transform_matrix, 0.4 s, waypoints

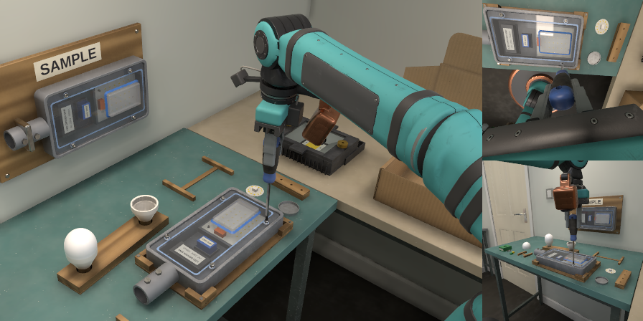R 424 -20 214, 0 0 -100, 63 -77 0, 31. Camera -263 468 751, 71 -43 -55, -49 -87 5
matrix: 0.774 0.634 0.003 0.424 0.634 -0.774 -0.003 -0.020 0.001 0.004 -1.000 0.214; gripper: 0.031

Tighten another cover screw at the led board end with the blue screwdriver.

matrix: 0.909 0.417 0.000 0.425 0.417 -0.909 -0.002 -0.021 0.000 0.002 -1.000 0.217; gripper: 0.022
